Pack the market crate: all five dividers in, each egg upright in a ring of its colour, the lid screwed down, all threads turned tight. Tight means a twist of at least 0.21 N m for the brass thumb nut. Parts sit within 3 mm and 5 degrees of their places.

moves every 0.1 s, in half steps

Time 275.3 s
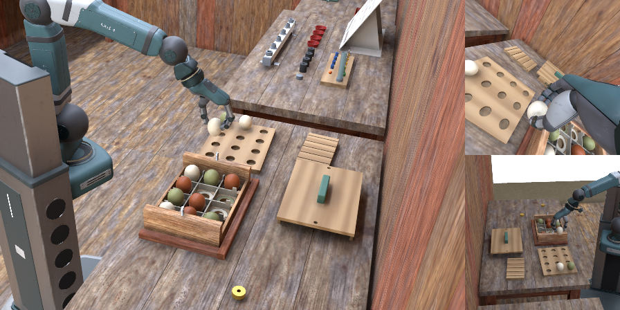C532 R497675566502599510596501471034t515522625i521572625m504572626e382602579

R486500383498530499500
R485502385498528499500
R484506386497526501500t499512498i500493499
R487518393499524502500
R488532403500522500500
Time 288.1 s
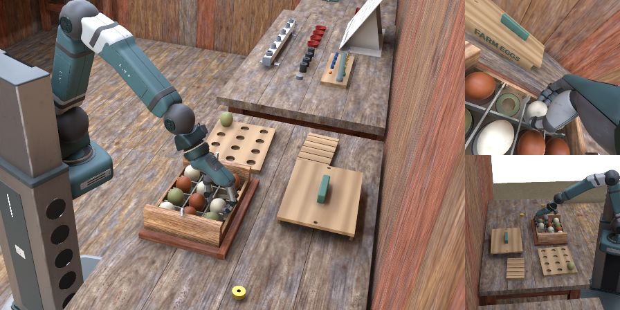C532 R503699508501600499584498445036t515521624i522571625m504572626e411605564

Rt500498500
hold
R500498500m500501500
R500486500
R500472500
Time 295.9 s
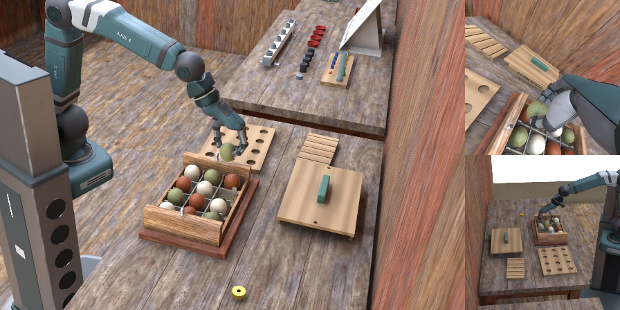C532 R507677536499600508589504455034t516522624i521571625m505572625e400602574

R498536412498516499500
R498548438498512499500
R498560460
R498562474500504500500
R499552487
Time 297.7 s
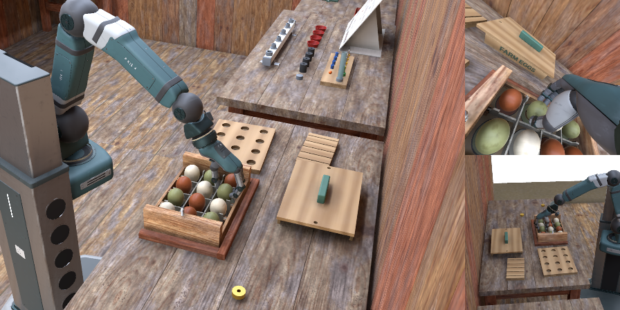C532 R506698521499600503587502450034t516522624i521571625m505572625e410605567

R502510501
R500508500
Rt500508499i499495499m500496499
Rt500503500i500498500m500499500
R500500500t500499500i500501500m500501500
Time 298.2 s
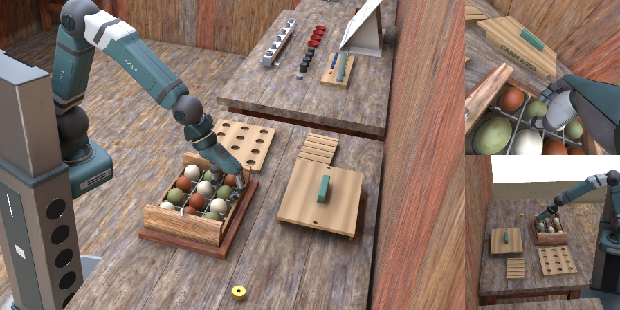C532 R507699521499600503587502450035t516522625i521572625m504572625e411605567

Rt500497500i500503500m500503500
hold
Rt500499500
R500498500t500499500
R500486500
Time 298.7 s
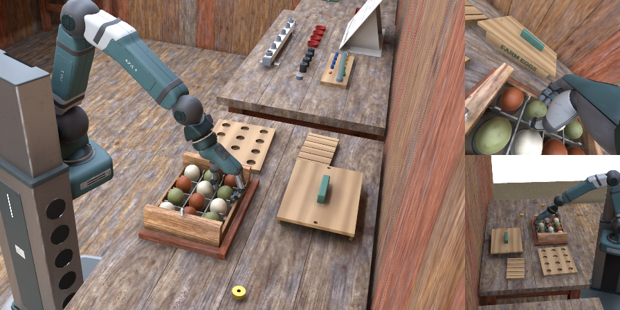C532 R507699521499600503587502450040t516519624i521574625m504575625e411605567

R500470500
R500450500
R498438499
R492432490501502503500
R481434475503506507500i500501500
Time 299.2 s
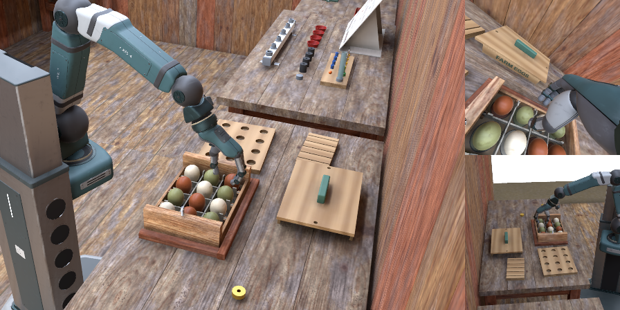C532 R505684520498600504586503449041t515519624i521574625m504575625e406604569

R462448448507512514500
R446466426510516521500
R442480418512518522500
R444482422511518519500
R456488440509514516500
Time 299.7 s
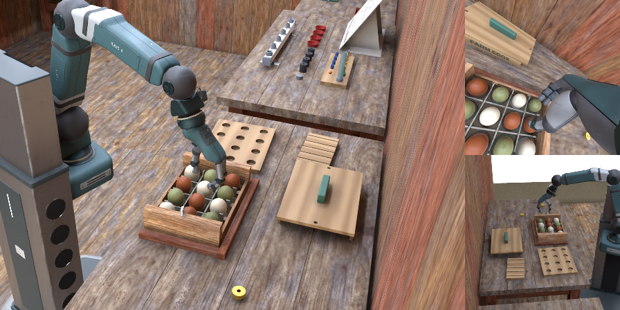C532 R492676502483598514576522439041t515519624i521575625m504575625e407604565

R470492458506508509500
R486496478
hold
hold
hold
R498500499
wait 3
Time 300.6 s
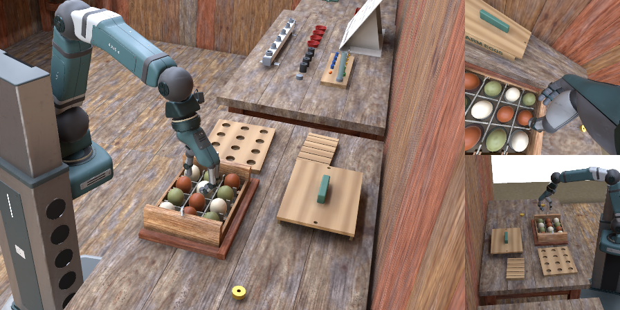C532 R489675499481597516574525437041t516519624i521575625m504575625e408605562

R499488512
R498480528499498497500
R496482557496496492500
R492494584496494488500
R492498603496492485500
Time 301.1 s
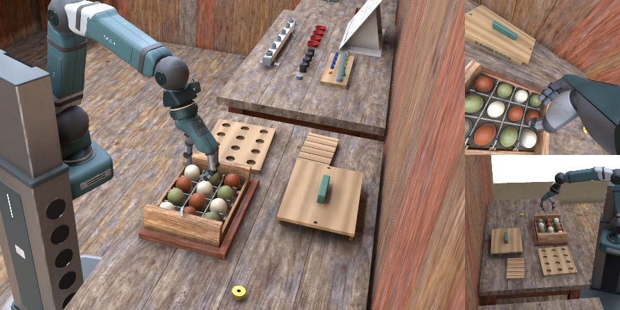C532 R488672509485598514577520439041t516519624i521575625m504575625e401603570

R492500610496490485500
R492502610498488484500
R491510607498488484500
R491528593499488487500
R490544573499490490500
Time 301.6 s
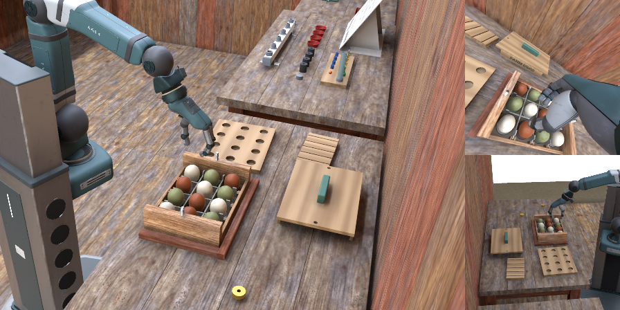C532 R485675536498600509584507447041t516519624i521575625m504575625e383602582

R491558549502494494500
R491564532502498497500
R492552519
R494536508
R498520503
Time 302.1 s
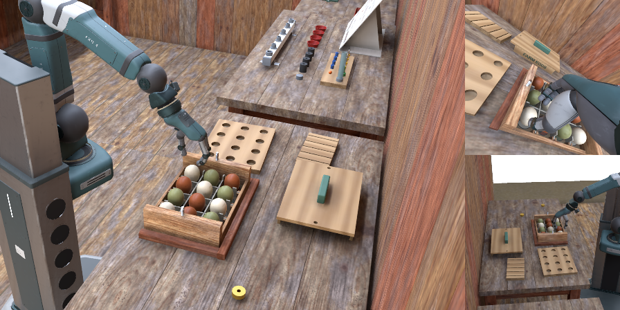C532 R483689544501599510586504449041t516519624i521575625m504575625e380603582

hold
R500500500
hold
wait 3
R501514498498498499500
R501530498
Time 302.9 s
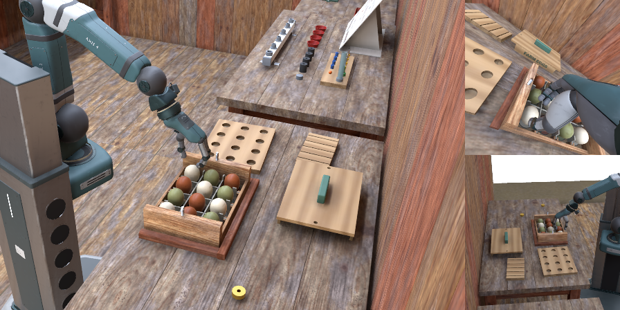C532 R483691544501600510586504450041t516519624i521575625m504575625e381602582

R499532497
R499528497
R498522499500500500500
R498520499
R499512497
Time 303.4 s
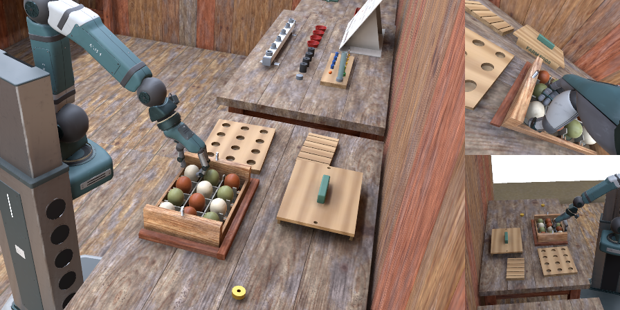C532 R483698543501600509586504450041t516519624i521575625m504575625e384602580

R501506498
hold
hold
Rt500505500i500496500m500495500
hold
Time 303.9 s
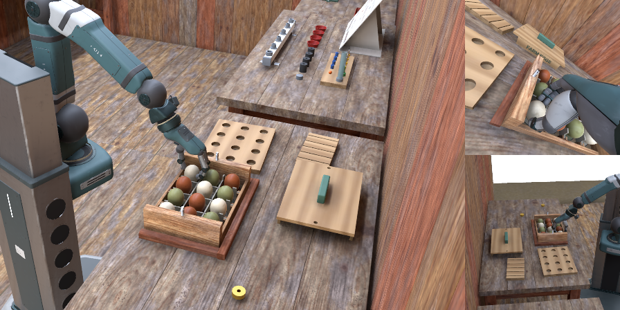C532 R483699543501600509586504450040t516520624i521575625m504574625e385602580

Rt500505500i500496500m500495500
Rt500499500i500501500m500495500
R500500500t500501500i500501500m499500500
Rt500506499i500497500m500499500
Rt500511498i500494499m500498499
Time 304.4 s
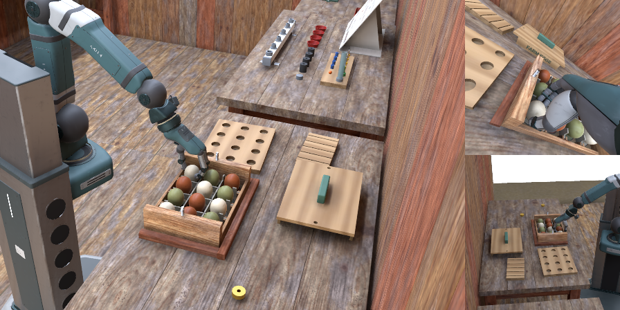C532 R483699543501600509586504450035t516521625i521573625m504570626e385602580

Rt500508498i500496499m500498499
R500498500t500508498i500496499
R500486500i500495499m500497499
R500476500501502498500t500508499
R498480499504506498500
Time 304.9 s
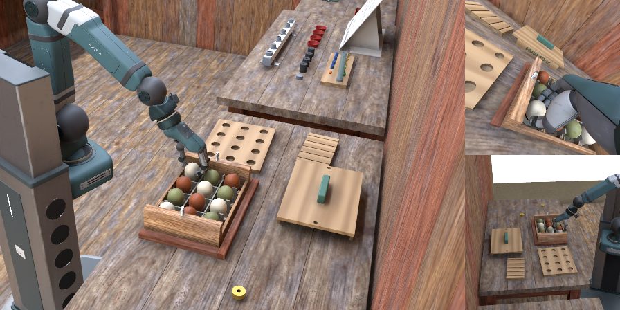C532 R483696543502600510586503449033t515523624i521572625m504571625e383602581

R499492497506510499500t501509499i499494499m500496499
R499500497506510499500t501510498
R499500497507510497500t501511498i499493499m500495499
R497500498507512497500
R497500498507512497500t501512498i500492499
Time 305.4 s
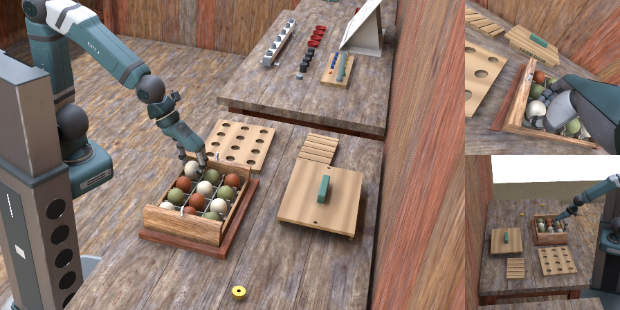C532 R483695543505599515581505441033t515523624i521572625m504570625e383602581

R499500497507510497500
R499500497505510496500
R499500497504510498500
R498500499506508499500
hold
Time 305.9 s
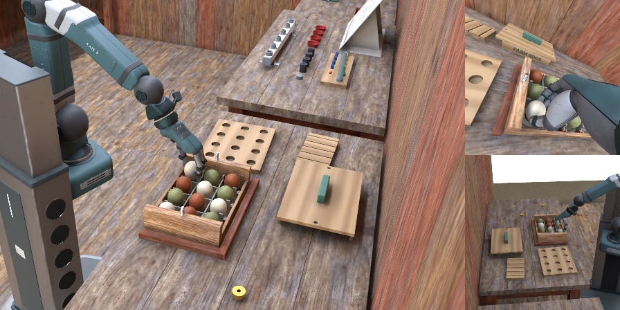C532 R483695542508598519575506435032t515523625i521572625m504570626e383602581

hold
hold
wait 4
R500508500498498499500
R497516501497496498500
R499516502
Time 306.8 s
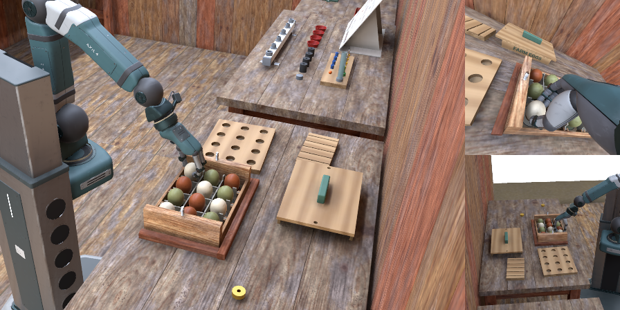C532 R482697542509598518576505435032t515523625i521572625m504570626e383602581

R500512500
hold
R500502500t501509498i500494499m501496499
Rt500503500i500498500m500499500
Rt500499500i500501500m500501500
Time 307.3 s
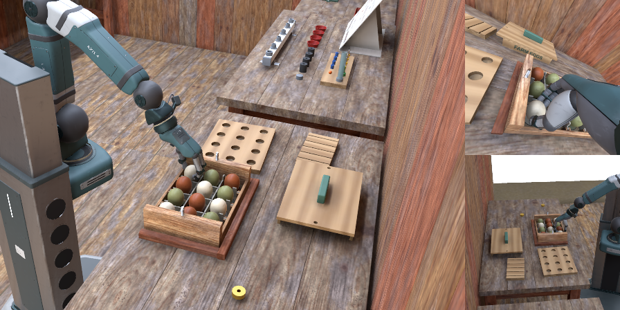C532 R482698542509598518576505435033t515523625i521572626m504570626e384602581

Rt500497500i500503500m500503500
Rt500497500i500504500m500504500
hold
Rt500498500i500500499
Ri500499500
hold
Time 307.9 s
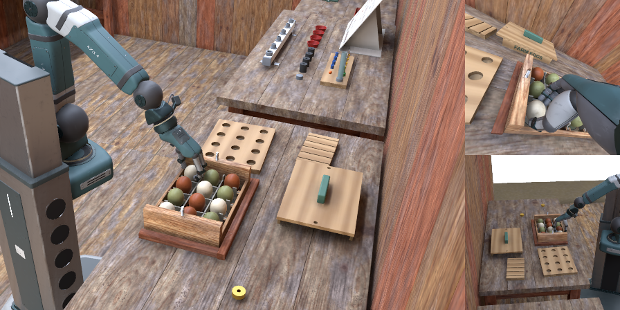C532 R482698542509598518576505435041t515519625i521575625m504574626e384602581

R500488500t500500499
R500474500
R498458499
R498450496m500500499
R495458482496500499500
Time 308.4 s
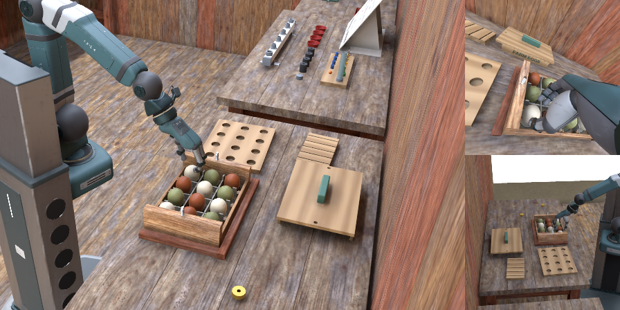C532 R482691542509598518576505435040t515519624i521575626m504574626e380603583

R488472463490498501500m500501500
R480486439484496502500
R475494419479496503500
R473500407475496505500
R470500404472494506500
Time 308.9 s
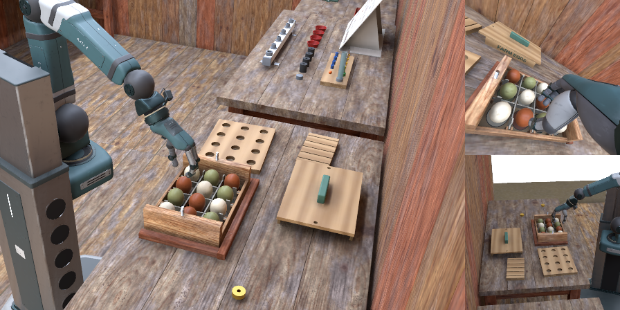C532 R477687525507600503578496437041t515519624i521575626m504575626e381603584

R469500405474494507500
R470500408476496508500
R472502419478496507500
R477504437481496507500
R485512461488496504500
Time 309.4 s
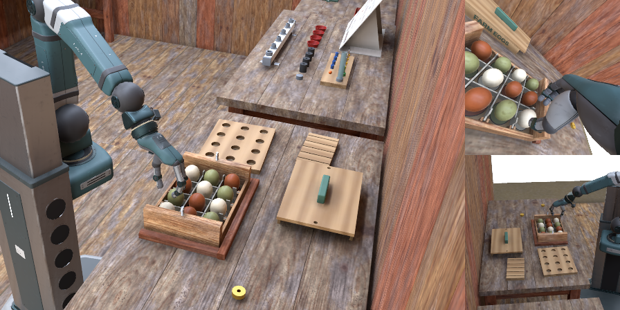C532 R471687504501599483581489443041t515519624i521575626m504575626e386602582

R492518480
R496514492497500501500
hold
hold
R500500500
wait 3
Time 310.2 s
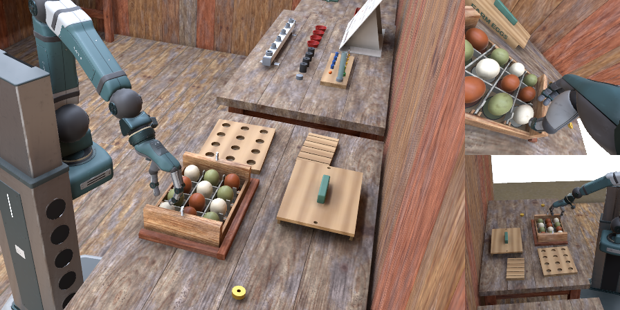C532 R470690501501598480582488444041t515519624i521575626m504575626e388602581

R502516501
R502530501502500501500
R502534501
R501528503
R501524503
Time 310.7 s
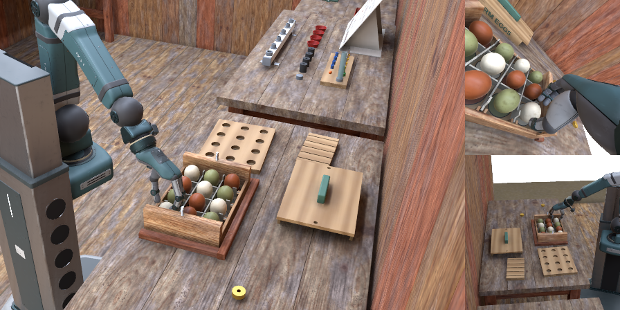C532 R470696501500598481582489443041t515519624i521575626m504575626e390602578

R501520503
R502514501
hold
hold
R500500500t500504501i500494500m500494500
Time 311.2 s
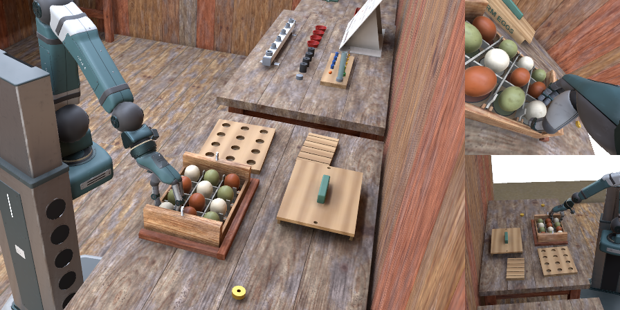C532 R470699502500598481582489444041t515519624i521574626m504575626e391602577

hold
Rt500504501i500494500m500494500
Rt500501500i500497500m500499500
Rt500506499i500495499m500498499
Rt501511498i499492498m500497499
R500498500500500500500t501514497i499490497m500496498
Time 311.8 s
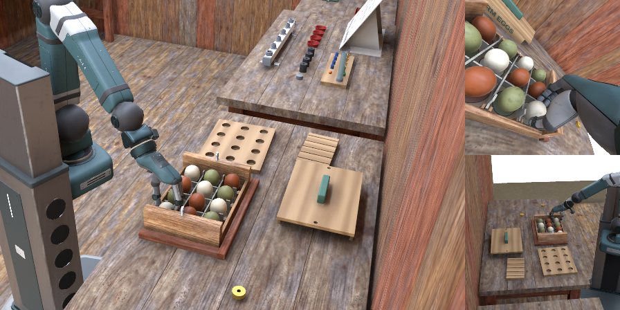C532 R470699502500598481582489444034t515521625i521571626m504570626e391602577

R500488500t501513497
R500478500497498501500i500491498
R501480503494494501500
R501492503494492501500
R501498503492492502500
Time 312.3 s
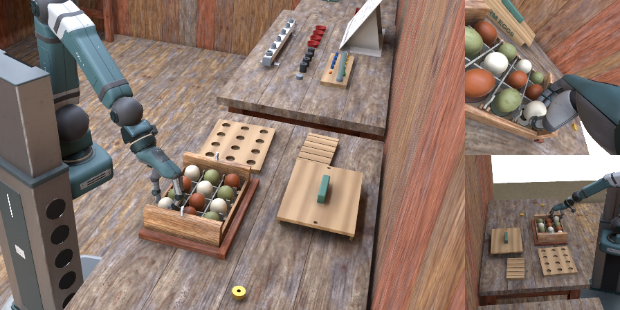C532 R470695502500598478584488447033t515522624i522571626m504570625e390602579

R501500503492492502500
R499500504492490502500
R502500504492490502500
R502500504492490502500
R501500503492492502500
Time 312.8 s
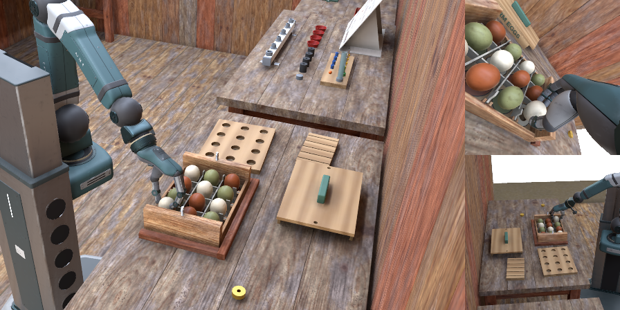C532 R470695502501595470588485455033t515522624i522571626m504570625e389602580

R501500503492492502500
R501500503493494503500
R499502502496496502500
hold
hold
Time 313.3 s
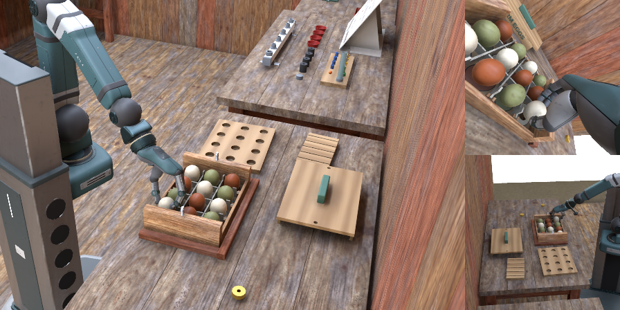C532 R470696503501594466590485460033t515522624i522571626m504570625e388602580

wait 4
R500506500
R501514498
R501516498
R500512500
R500506500
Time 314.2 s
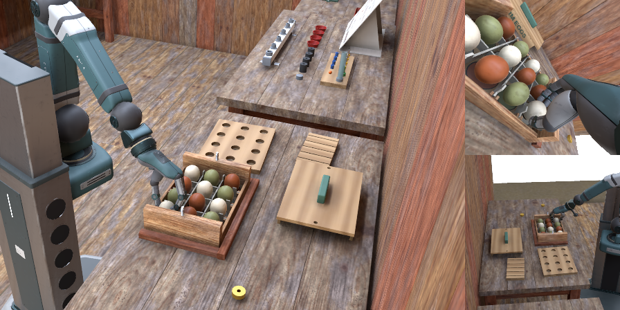C532 R470698502501594466590485460033t515522624i522571626m504570625e390602578

Rt500509498i499493499m501498500
Rt500503500i500498500m500499500
Rt500499500i500501500m500501500
Rt500497500i500503500m500503500
hold
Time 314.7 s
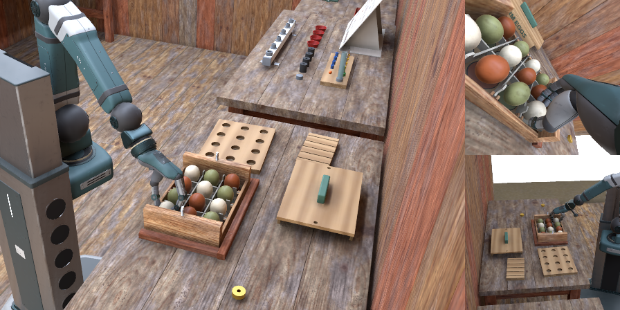C532 R470699502501594466590485460037t515520625i522572626m504571625e390602578

Rt500498500
hold
Rt501500500i500501500m500501500
R500498500t500501500
R500488500
R500472500
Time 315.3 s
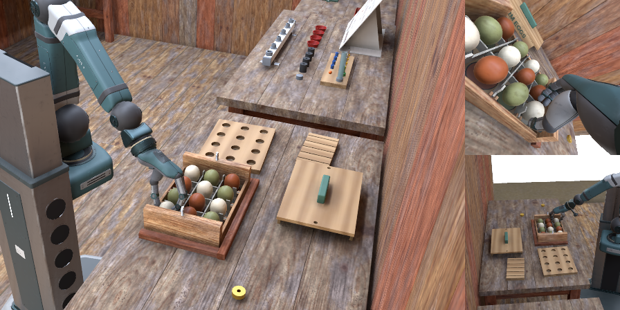C532 R470697502501594466590485460040t515519625i521575626m504574625e389602579

R502454501
R507446507502498501500m500501500
R526456522505492503500t500499500
R549476538510486507500
R570490554512482511500
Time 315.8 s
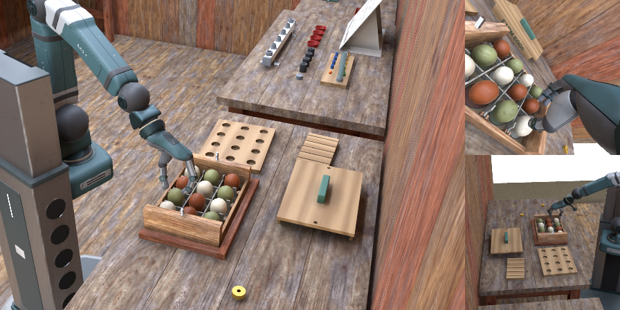C532 R477687508499595470593490466041t515518625i521575626m504575625e386602581

R582496564514478512500
R586500569513478513500
R589502571513478513500
R591502572513480513500
R588500573512480515500
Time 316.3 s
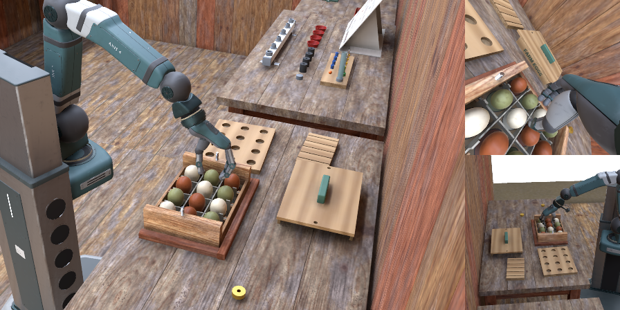C532 R499687526492598480599505484041t515518625i521575626m504575625e398602574

R580500567510484514500
R569504558508486510500
R546514540506492506500
R522520522
R508514510500498500500
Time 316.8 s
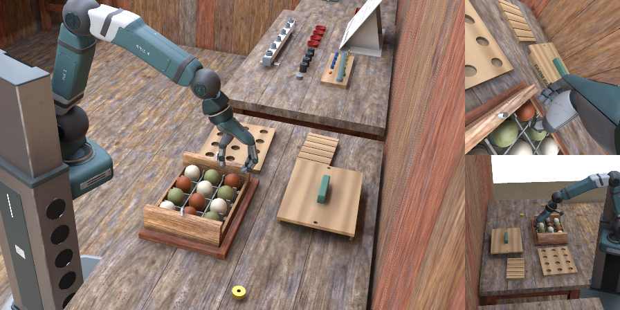C532 R511689536486598484599513493041t515518625i521575626m504575625e411605570

hold
R501500503500500500500
hold
hold
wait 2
R500516500
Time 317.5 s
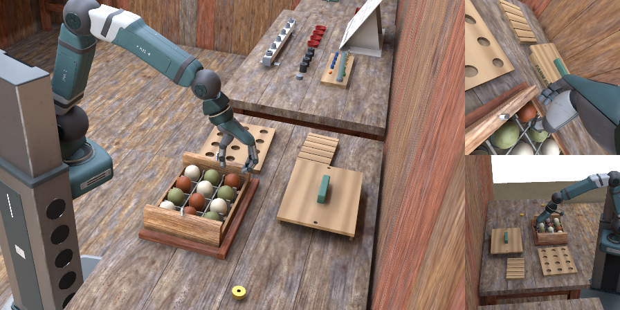C532 R512690536486598484599513493041t515518625i521575626m504575625e411605570

R500530500
R500532500
R498528499
R498524499
R500520500
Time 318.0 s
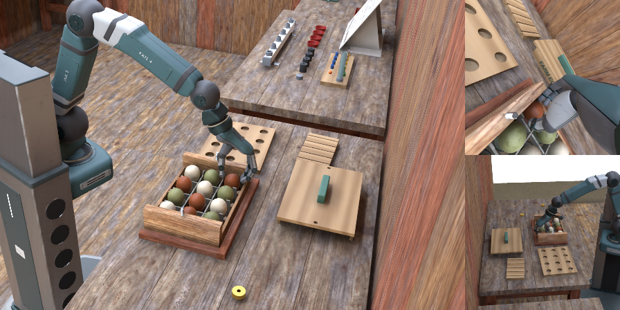C532 R511697536486598484599513493041t515518625i521574626m504575625e414605569

R500514500
R499510502i501502500
Rt500506500i501494500m500495500
hold
Rt500506500i501494500m500495500
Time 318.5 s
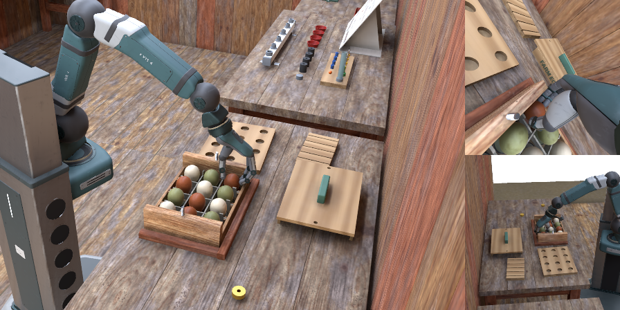C532 R512698536486598484599513492035t515521625i520571626m504571626e414606569

Rt500500499i501499500m500494500
Rm500495500
Rm500494500
Rt500506499i501495499m500500499
Rt501511499i500493499m500499499
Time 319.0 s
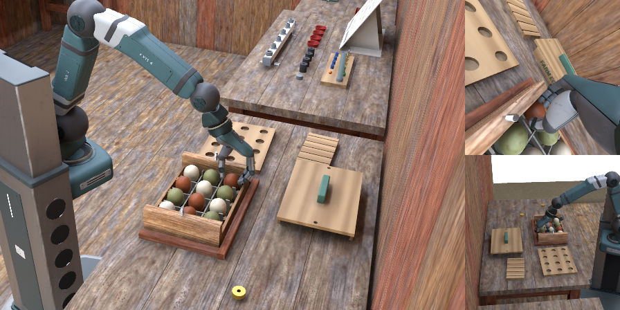C532 R511698536486598484599513492033t515520624i520569626m504567626e414606569

Rt501515498i500491498m500498498
Rm500496499
R500500500
R500490500
R500480500500500500500
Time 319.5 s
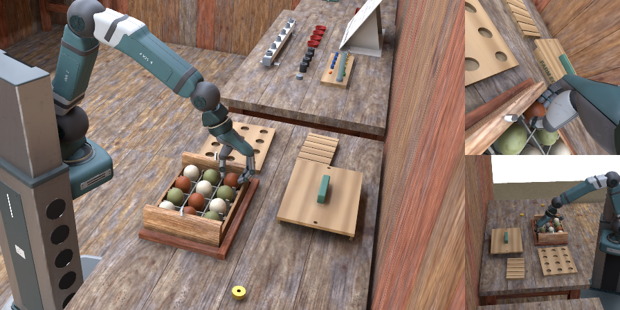C532 R511697536486598484599513493031t515522624i520569626m504567625e414605569

R498480499501504498500
R499490497504508498500t501511498i500492498m501497499
R501498496506510499500t501509498i500493498m501498499
R501498496506510499500t501510498i500492498
R499498497504510498500t501511498m500497499
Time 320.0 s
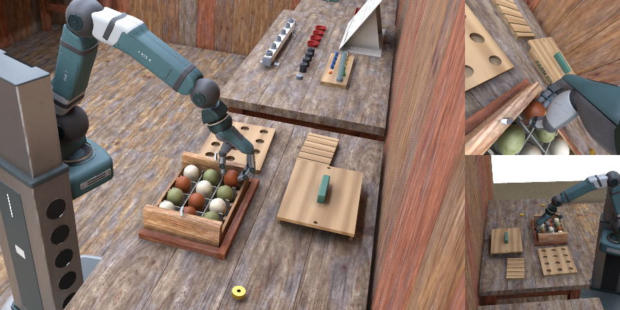C532 R511695536486598489598512485031t515521624i521569626m504567625e413605569

R499498497504510498500t501513498i500491498
R499500497504510498500
R499500497506510499500
R498500499506510499500
R499500497504510498500
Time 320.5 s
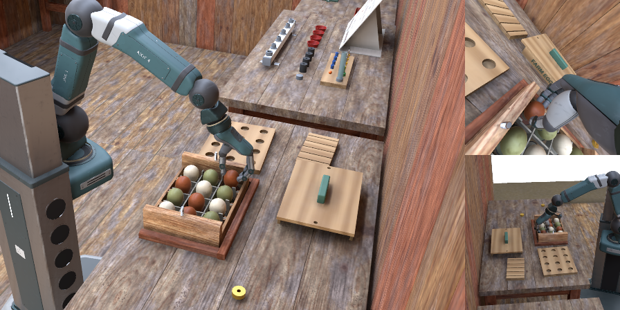C532 R511695535487599495597511477031t515522625i522569626m504567625e413605569

R499500497504510498500
R498498499504508498500
hold
R500500500
hold
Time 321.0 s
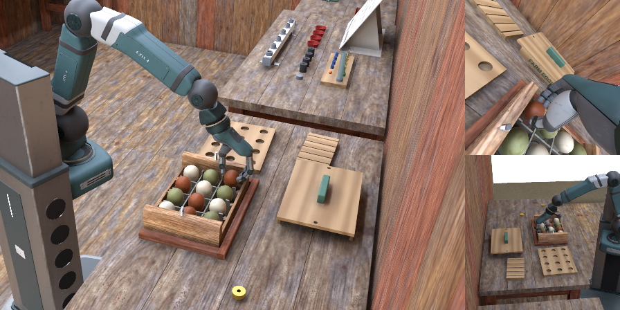C532 R511695535488599498596510473031t515522625i522569626m504567625e412605569

Rt502511498i499492498
Rt502509498i499493498m500498499
hold
hold
R500500500500498500500
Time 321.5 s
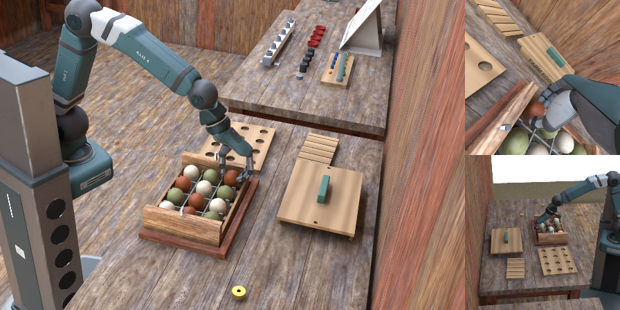C532 R511695535488599498596510473031t516522624i521569626m504567625e412605569

R499502502497494501500
R499502502496492499500
R499502502496492499500
R499502502497494501500
R499502502497494501500
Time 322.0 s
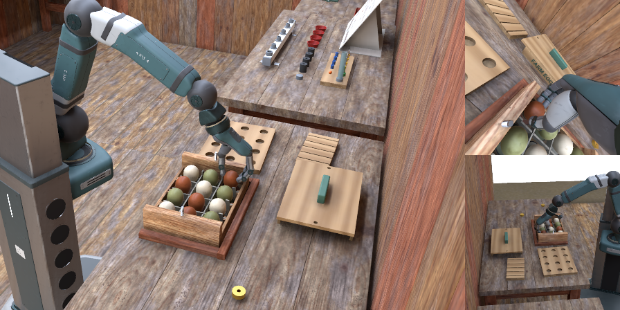C532 R511696535488599493597510478031t516522624i521569625m504567625e412605569

R499504502496492499500
R499504502496492499500
R499506502
R500508500
R500508500
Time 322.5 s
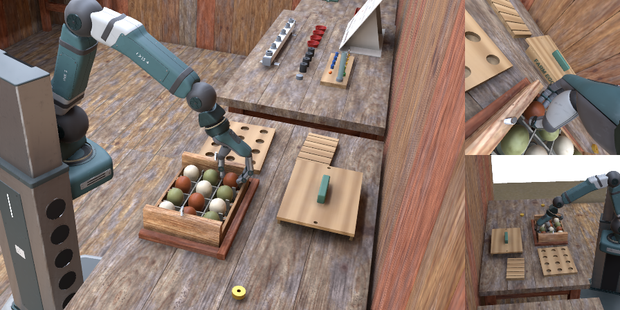C532 R511697535489599490598509482031t516522624i521569625m504567625e412605569

Rt500507499i500495499
R500502500500498500500t500502500i500498500m500499500
R500500500t500499500i500501500m500501500
Rt500497500i500503500m500503500
Rt500496500i500504500m500505500
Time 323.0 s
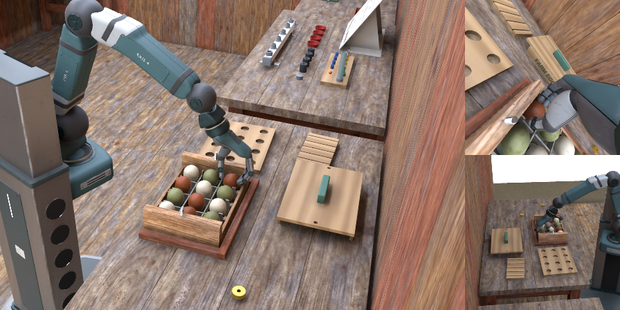C532 R511698535489599490598509483036t516519625i521572626m504569625e413605569

hold
Rt500499500i500502500m500505500
R500500500500500500500t500501500
R500498500
R500486500
